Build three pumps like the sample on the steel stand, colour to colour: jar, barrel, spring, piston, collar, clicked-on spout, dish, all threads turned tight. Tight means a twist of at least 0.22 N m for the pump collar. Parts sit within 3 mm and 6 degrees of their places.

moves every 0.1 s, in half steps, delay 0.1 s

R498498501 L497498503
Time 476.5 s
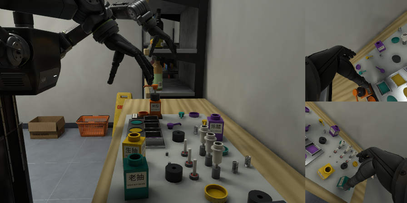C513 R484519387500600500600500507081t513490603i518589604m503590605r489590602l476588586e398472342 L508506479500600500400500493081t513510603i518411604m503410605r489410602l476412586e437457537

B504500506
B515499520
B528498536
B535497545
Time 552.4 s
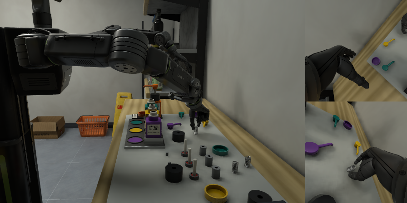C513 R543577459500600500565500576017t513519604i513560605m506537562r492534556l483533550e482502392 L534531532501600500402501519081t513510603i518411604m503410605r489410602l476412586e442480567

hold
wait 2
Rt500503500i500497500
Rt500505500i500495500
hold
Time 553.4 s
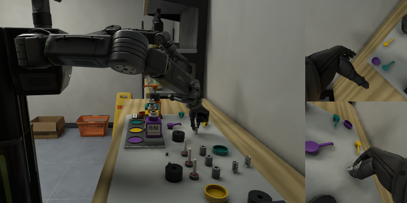C513 R543578459500600500565500576007t513525605i513553606m506537562r492534556l483533550e482502392 L534531532501600500402501519081t513510603i518411604m503410605r489410602l476412586e442481567

Rt500502499i500497499
Rt500506498i501493497m500500499r500500498l500500499
R498496501t501507498i501492497m500500497l500500498
R493480502t501508498r500500497
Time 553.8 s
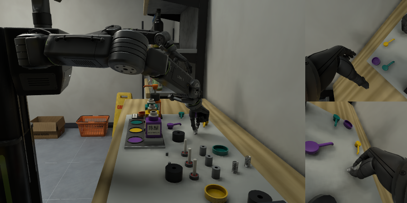C513 R543578459500600500565500576005t513526604i513551605m506537562r492534555l483533550e482502392 L534531532501600500402501519081t513510603i518411604m503410605r489410602l476412586e442481567

R486462507499500498500m500500497l500500498
R466446518t501508498m500500497r500500498l500500498
R444436533495500495500r500500498
R426432546495500495500
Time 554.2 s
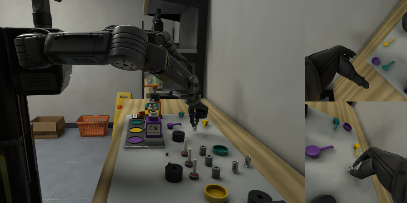C513 R542573460501600500565500576005t513526604i513551605m506537558r492534553l482533547e481498391 L535531532501600500402500519081t513510603i518411604m503410605r489410602l476412586e442481567

R413430554493500494500m500500497r500500498l500500498
R408430556493500494500
R406430558492500492500
R404432557492500492500r500501498l500501499e496446524
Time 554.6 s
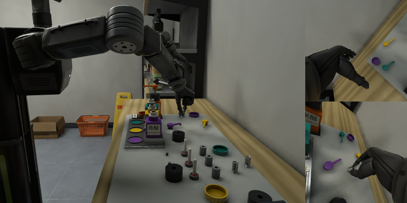C513 R526559470505600496566500576005t513526604i513551605m506537555r492533550l482533545e479485391 L534531532501600500402500519081t513510603i518411604m503410605r489410602l476412586e442481567

R404434559492500492500e496446530
R404436559493500494500e497450541
R404438559493500494500e496450547
R411446553493500494500m500501499r499501499l500501499
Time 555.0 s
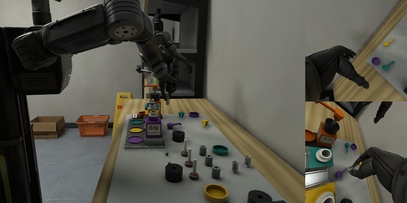C513 R510548480510599492566500575005t513526604i513551605m506537555r492534549l482534544e479476397 L534531532501600500402500519081t513510603i518411604m503410605r489410602l476412586e442480567

R424456546494498492500
R441474534494498492500
R458490524495500495500
R476498512497500497500
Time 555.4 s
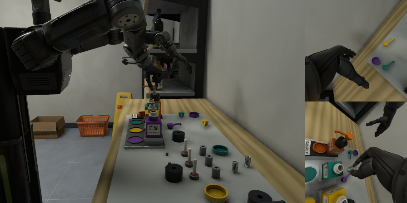C513 R498541487515598488565499576005t513526604i513551605m506538554r491535548l482535544e478470404 L534530532501600500402501519081t513510603i518411604m503410605r489410602l476412586e442480567

R488500505
hold
hold
R496510499
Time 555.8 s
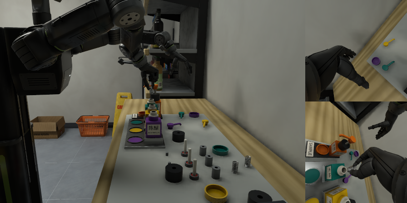C513 R496541488516598487565500576005t513526604i513551605m506538554r491535548l482535544e478470406 L534531532501600500402501519081t513510603i518411604m503410605r489410602l476412586e442481567

R496520501501500502500
R496526501
R498526501
R498520499
